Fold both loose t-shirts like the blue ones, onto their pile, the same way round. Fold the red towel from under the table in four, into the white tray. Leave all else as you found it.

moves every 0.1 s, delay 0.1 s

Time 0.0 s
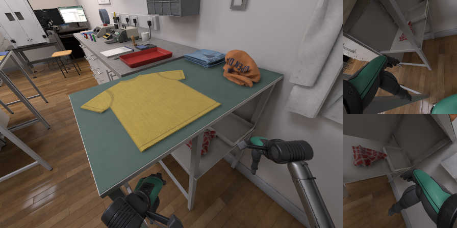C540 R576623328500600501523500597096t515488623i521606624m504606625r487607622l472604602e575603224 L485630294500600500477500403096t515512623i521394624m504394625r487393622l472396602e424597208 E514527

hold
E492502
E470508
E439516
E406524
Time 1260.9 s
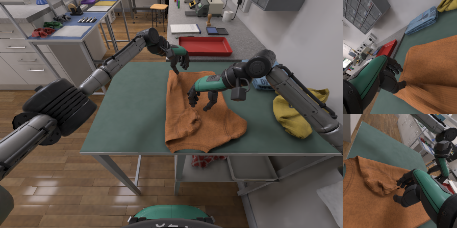C551 R529587337495600503414494550030t515525624i521569626m504569625r487570622l472571610e607570269 L515587392518597513422522442029t515475624i521431626m504431625r487430622l472429610e446552300 E500545

R502489507501503501500 L502489496
R500496503
R500499500500500500500 L500499500
hold
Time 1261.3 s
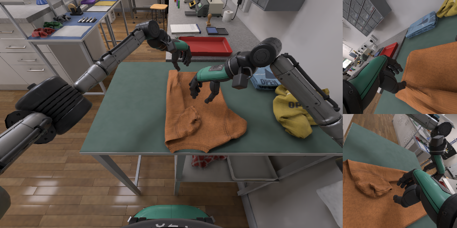C551 R530583340494600504416493553030t515524624i521570626m504569625r487570622l472571610e606570271 L515583391518597513422522442030t515476624i521431626m504431625r487430622l472429610e445552300 E500545

R501499502t500498500i500502500m500502500r500502500l500503500 L499498497t500503500i500498500m500497500r500497500l500497500
R509496517501502501500t500495500i500505500m500505500r500505500l500506500 L495492481500502501500t500505500i500495500m500495500r500495500l500494500
R518492532501504502500 L489486463499503502500
R521490538502504503500 L486484455499503502500
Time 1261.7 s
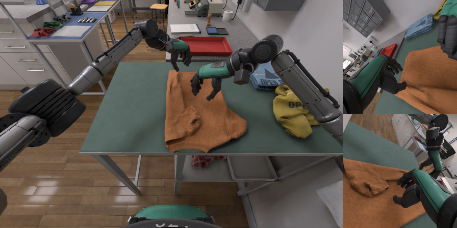C551 R533582345493600504417492555036t515521624i521573626m504573625r487573622l472575610e606569271 L514581385517598513420522444037t515479624i521427626m504427625r487427622l472424610e441553300 E500545

R522490539502504502500 L485483453498503502500
R523491539502505502500 L486483453498503502500e465502488
R522492538502505502500 L490484455498504502500e470499489
R516497533 L505492461498505502500
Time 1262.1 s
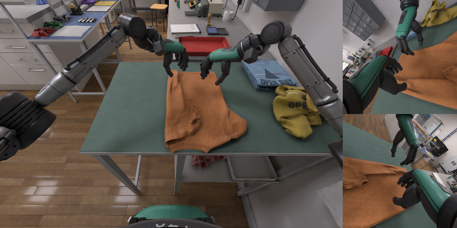C551 R543577364489599507421487560040t515519624i521574626m504574625r487575622l472577610e602565279 L508573363515598511417518447040t515480624i521426626m504426625r487425622l472423610e421557293 E500545

R510502527501500499500 L521499467498506501500
R509505524500499499500 L529502470498507501500
R509506523500499499500 L530503470498507502500
R507506523500498499500 L530503470499506502500
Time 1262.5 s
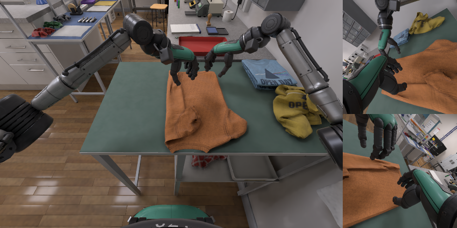C551 R547578374490599507421488560040t515519624i521574626m504574625r487575622l472577610e598563283 L517573351514599508413516454040t515480624i521426626m504426625r487425622l472423610e422558293 E500545

R507505524500498498500 L530502470499506502500
R508505524499499498500 L529503470499507502500
R508505524 L529502471499507501500
R508505523500499499500 L529503471499506501500
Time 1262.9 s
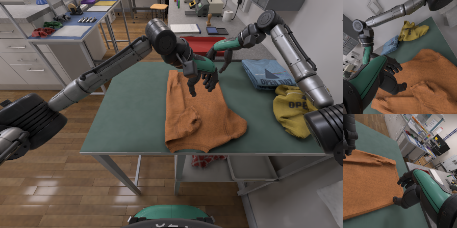C551 R551581385492600505419490558040t515519624i521574626m504574625r487575622l472577610e591558291 L530575337511599505408512463040t515480624i521426626m504426625r487425622l472423610e429559295 E500545

R508505522 L530503472499507502500t500501500i500499500m500499500r500499500l500499500
R505506515500499499500 L534508479499508502500
R503508508500499498500 L538512487499509502500
R503509505 L540515491500510502500
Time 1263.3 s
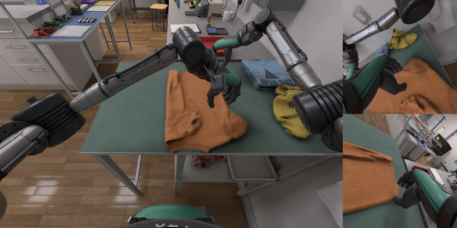C551 R553584393493600504418492557040t515519624i521574626m504574625r487575622l472577610e583550297 L544578327509600503404509473041t515481624i521425626m504425625r487425622l472422610e439559297 E500545

R502508505 L541515492500510502500
R502508505499500499500 L540514492500510501500e536493501
R502508505499499499500 L537513492500509501500e531485502
L522508495500505501500e518487502
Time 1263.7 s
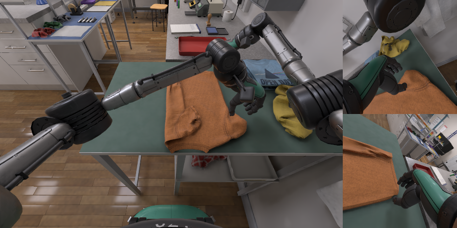C551 R554588395494600503417493556040t515519624i521574626m504574625r487575622l472577610e578547299 L562584324506600501401506488041t515481624i521425626m504425625r487424622l472422610e455558298 E500545

hold
hold
L499499500
R500501499 L500500500i500501500m500501500r500501500l500501500
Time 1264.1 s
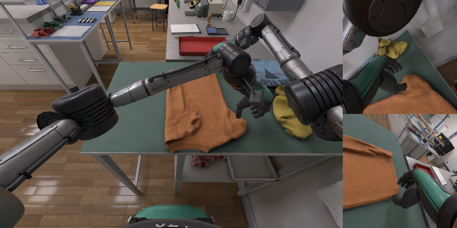C551 R554589395494600503417493556040t515519624i521574626m504574625r487575622l472577610e577545300 L565586323505600501401505491041t515481624i521425626m504425625r487424622l472422610e460554299 E500545

R501505498 L501506499500501500500e498497501
R501509497 L501512498500502500500e497494502
R501510497 L501514499500502500500e497493503
R501510497 L500514498e498493503
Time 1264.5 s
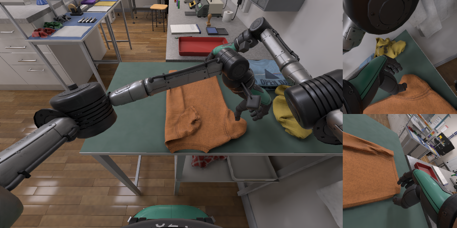C551 R554592395495600504417493556040t515519624i521574626m504574625r487575622l472577610e577547299 L566589322505600501400505493040t515481624i521426626m504426625r487425622l472423610e460553299 E500545

R501510497 L500514498500501501500e499493502
R501509496 L501514498500502501500e500492502
R501511496 L501515498500502501500e501493502
R501510497 L500513498e501494502
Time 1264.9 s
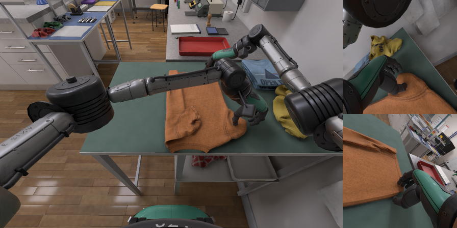C551 R555596393495600503417494556040t515519624i521574626m504574625r487575622l472577610e579551298 L566596322504600501400504495040t515481624i521426626m504426625r487425622l472423610e459550300 E500545

L500507499500501500500e500495501
R500504498 L500503500t500499500
Lt501499500
hold
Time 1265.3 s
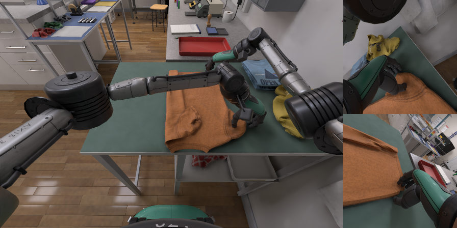C551 R555597393495600504417493556039t514520624i521574626m504575625r487575622l472577610e580553297 L566598322504600501400504496040t514481624i521426626m504426625r487425622l472423610e460548301 E500545

Rt502499500
hold
Rt502501500i500498499m500498500r500498500l500498500 Lt501498500i500502499m500502500r500502500l500502500
Rt502504500i500497499m500499500r500494500l500494500 Lt501497500i500503499m500501500r500506500l500507500
Rt502508499i500495499m500498499 Lt501498500i500501500m500501500r500501500l500501500
Rt502513498i500494499m500497499 Lt501497500i500501500r500504500l500504500
Rt502514497i500494499 Lt501491499i500503500m500502500l500503500
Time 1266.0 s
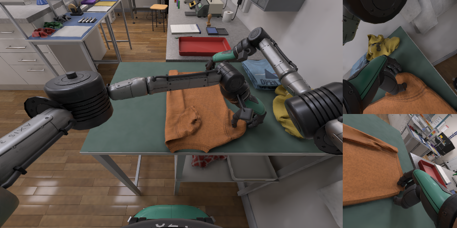C551 R555597393495600504417494556037t514521624i521571625m504574625r487570622l472572610e580553297 L566598322503600501400503496038t514481624i521428625m504427625r487429622l472427610e460548301 E500545

Rt502516497i500493499m500496500r500498500l501498500 Lt501496500i500502500r500501500l500501500
Rt501509498m500495500r500497500l501497500 Lt501492499i500503500r500502500l500502500
R501502500t500503500r500497500l500497500 Lt500501500i500500501m500501500r500498500l500498500
Rt500498501m500496500r500496500l500496500 Lt500494500i500502500m500501500r500503500l500503500
